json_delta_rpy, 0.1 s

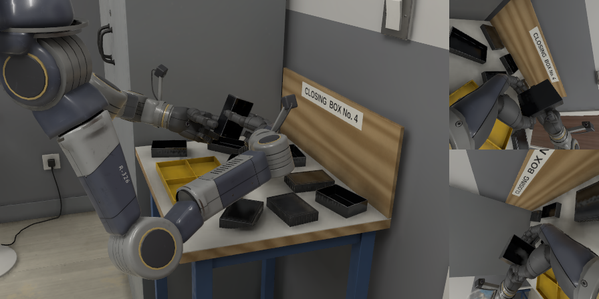R 523 -11 163, -22 96 15, 89 26 -38, 58, tips 15 10 124, 23 83 125, 7 84 125, -10 42 57, -22 41 52. L 502 23 133, 29 -96 1, -89 -26 38, 62, tips 15 -8 124, 24 -85 125, 6 -85 125, -10 -43 56, -22 -42 51. Base. Camera -38 -952 514, 45 81 -37, 88 -48 1

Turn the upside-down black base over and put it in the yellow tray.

{"right": {"grip": 0.45}, "left": {"position": {"x": -4.7, "y": 12.4, "z": 0.1}, "grip": 0.72, "thumb": {"thumb_x": 0.0, "thumb_y": 1.9, "thumb_z": 0.0}, "index": {"index_x": 0.0, "index_y": -2.6, "index_z": 0.0}, "middle": {"middle_x": 0.0, "middle_y": -1.7, "middle_z": -0.1}}}
